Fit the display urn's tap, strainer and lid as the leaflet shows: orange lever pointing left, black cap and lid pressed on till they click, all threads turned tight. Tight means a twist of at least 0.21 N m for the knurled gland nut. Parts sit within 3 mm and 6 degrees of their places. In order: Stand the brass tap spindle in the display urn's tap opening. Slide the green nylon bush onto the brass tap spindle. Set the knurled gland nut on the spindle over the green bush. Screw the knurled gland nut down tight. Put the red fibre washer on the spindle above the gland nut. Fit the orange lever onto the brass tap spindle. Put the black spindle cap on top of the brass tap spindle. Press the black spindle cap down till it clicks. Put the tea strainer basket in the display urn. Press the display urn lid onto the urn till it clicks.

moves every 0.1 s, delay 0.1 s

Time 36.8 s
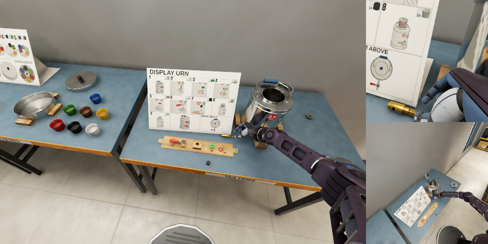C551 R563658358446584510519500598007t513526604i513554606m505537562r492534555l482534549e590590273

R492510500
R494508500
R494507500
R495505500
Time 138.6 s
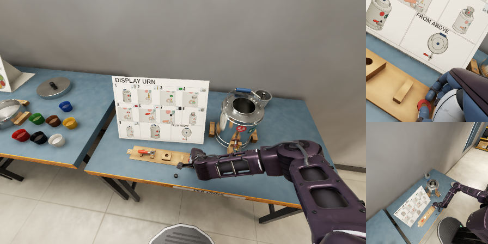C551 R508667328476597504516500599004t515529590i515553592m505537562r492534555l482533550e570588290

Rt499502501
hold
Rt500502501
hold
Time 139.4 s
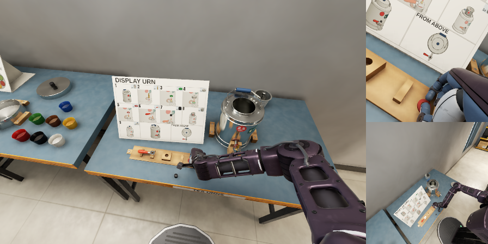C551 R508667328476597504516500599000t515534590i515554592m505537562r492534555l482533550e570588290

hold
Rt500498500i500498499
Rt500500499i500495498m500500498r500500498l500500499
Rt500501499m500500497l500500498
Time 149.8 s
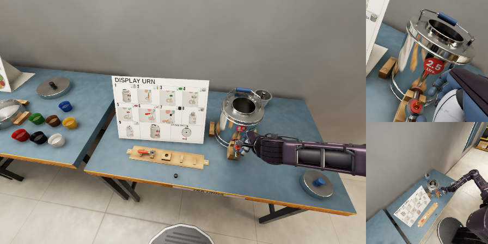C551 R557635328478597509537500593021t514516590i514563591m505536561r492534553l482533549e606559269

R498497496
Rr500499501
hold
hold
Rt500500501i499501502
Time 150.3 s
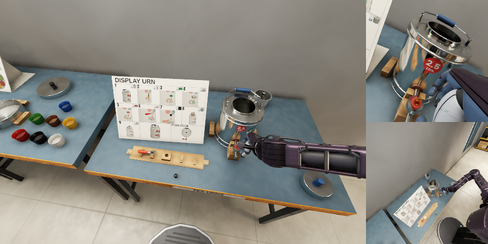C551 R556634326477597509537500593021t514516590i514563591m505536562r492533556l482532550e606558268

Rt500496507i498506508
Rt501487513i498516513
Rt500479512i500520510
Rt500479505i501515504
Rt499487499i501509499
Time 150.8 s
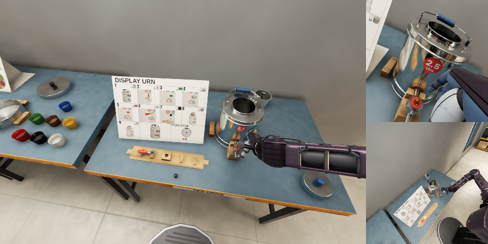C551 R556634326477597509537500593049t514499605i512583605m505536562r492533556l482532550e606558267

hold
hold
Rt499499500
hold
hold
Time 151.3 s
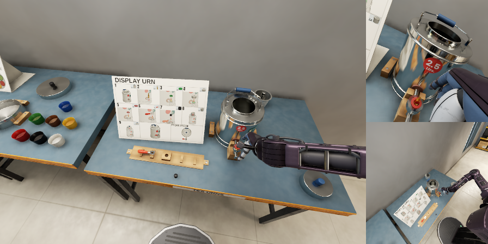C551 R556634326477597509537500593059t513490603i513587605m505536562r492533556l482532550e606558268

hold
R488497501500499502500t500516502i500488501
R476495502501498503500t500516501
R462493503502498505500t500513500i500489500
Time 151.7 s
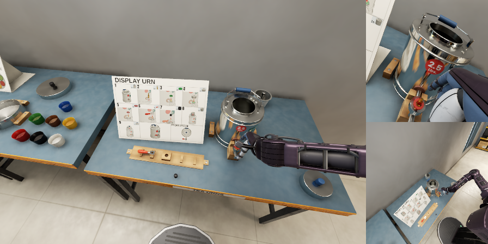C551 R553633326476597509537501593047t512498605i513579606m505536562r492533556l482532550e606558268

R453494504502497506500t500506500i500496500e482507524
R447497505502497508500t500505500i500495500r500500499e478510527
R445501505502496508500i500497500r499500500e475514527
R445506505502496508500t500502500i500498500e473519525
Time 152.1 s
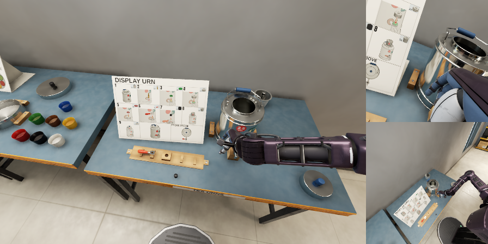C551 R535632328467594510533501594033t512508605i513571606m505536562r492533555l482532550e600561277

R447510505502496508500t500503500i500498500e472522522
R448514505503497508500t500507499i500494499m500500498r500500498l501501498e470526519
R448518505503497508500t500501500i500499500m500500501r501500500l501500500e468528517
R449519505503497508500t500497500m500500501e467528514
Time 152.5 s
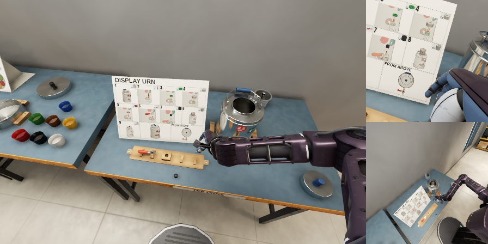C551 R513636330456589511528502596025t513513604i513566605m505537561r491533554l482533549e588570287

R449520504502496508500t500496500e466528511
R450520504502496507500l500500501e464528508
R449521504502497507500e463528505
R450520504503497508500e462527503
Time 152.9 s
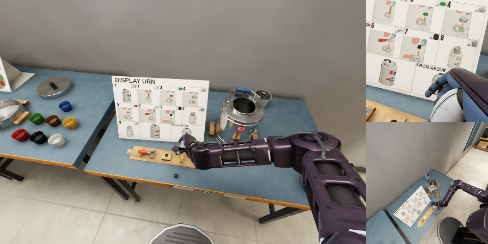C551 R492644333447584511522502597030t512510604i513569606m505536562r492533555l482532550e574581292

R450520505503497508500
R452519505502497507500
R455518504502497506500e462522496
R464514503502498505500e469516496
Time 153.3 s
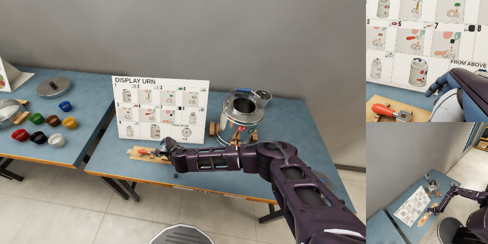C551 R472652335437577510518501598030t512510604i513569606m505536562r492533555l482533550e558592292

R476510502502498504500e478511496
R488505501
hold
hold
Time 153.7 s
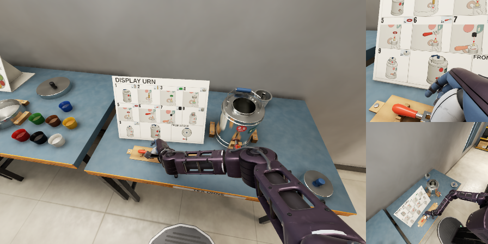C551 R463656335434574510516500599030t512509604i513569606m505536562r492533555l482533550e548597291

hold
hold
hold
R500500500
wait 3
R495507500t500506500i500495499
R489513501
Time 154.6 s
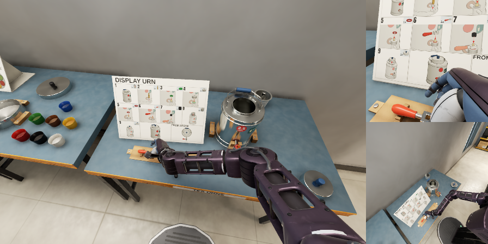C551 R464656336434574511516500599030t512510604i513568606m505536562r492533555l482533550e548597291

R487515501t500505500i500495500
R488512501t500504500i500496500
R493508501t500504500i500496500
Rt500504500i500495500
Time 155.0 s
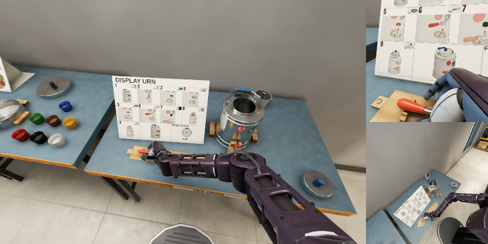C551 R459662336434574510516500599020t513516604i513562605m505536562r492533555l482533550e542600288

Rt500504500i500496500
Rt500504500i500496500
Rt500504500i500496500
Rt500504500i500496500
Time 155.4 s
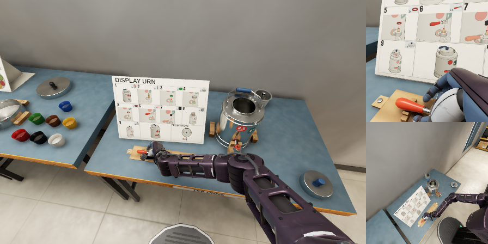C551 R459662336434574511516500599013t513521604i513557605m505536562r492533555l482533550e541601288

Rt500504500i500496500
Rt500504500i500495500
Rt500504500i500495500
Rt500504500i501495500
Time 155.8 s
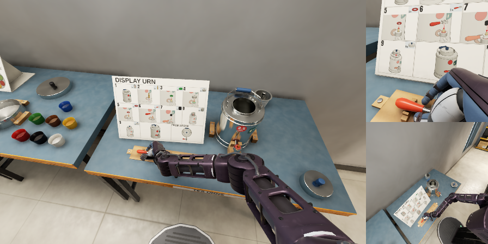C551 R459662337434574511516500599006t513526604i513552605m505536562r492533555l482533550e541601288

Rt500504500i501495500
Rt500501500i500498500
Rt500505498i500495498m500500499l500500499
R500499499t501510497i502491496m500500497r500500498l500500498
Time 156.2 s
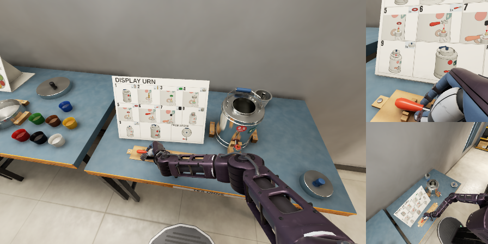C551 R459662337434574511516500599003t513527605i513549606m505536562r492533555l482533550e541601288

R500494499t501511496i502490496l501500498
R499487499m500500497r500500497l501500498
R500483500m500500497l501500498e505489509
R501482499t501510497i501490497r500500498l500500498
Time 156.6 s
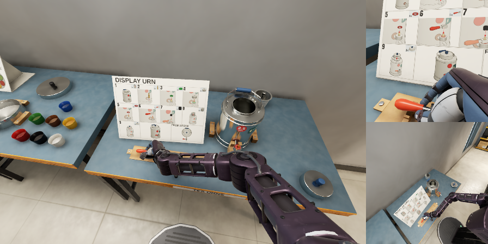C551 R459659336434574511516500599001t513529604i514548605m505537559r492533553l483533548e542600289

R509482498500500499500m500500497r500500498l500500498
R520483497
R534481497m500500498r499500498l500500498e537485505
R543478495500500499500m500500498r499500498
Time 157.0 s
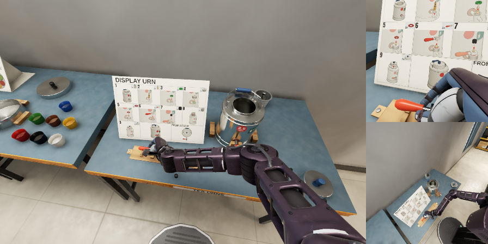C551 R465652336435575511516500599001t513528604i513548605m505537556r492533551l483533545e548595292

R548476495
R548476494499499499500e549476496
R549475495499499499500m500501498r500501499l500501499e548473494
R548476495e546473490
